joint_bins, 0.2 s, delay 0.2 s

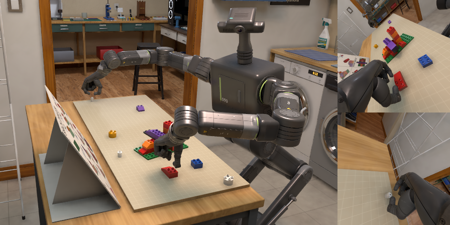R joints 131 89 -120 90 -119 68 -125, 466 -638 43, 0 0 -100, 66 -75 0, 9, tips 18 30 106, 18 64 108, 6 43 74, -10 40 66, -21 39 59. L joints 100 43 -86 76 123 -79 -67, 547 183 56, -1 0 -100, 14 99 0, 14, tips 17 -26 107, 17 -68 108, 6 -43 74, -10 -41 66, -22 -39 59. Torso joints 179. Base. Camera 1183 1043 642, -55 -76 -35, -82 57 4

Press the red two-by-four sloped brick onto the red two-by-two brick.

128 128 128 130 127 129 129 23 128 128 128 128 128 128 128 128 128 128 128 128 128 128 128 128 129 128 128 128 128 127 39 128 128 128 128 128 128 128 128 128 128 128 128 128 128 128 128 128 128 128
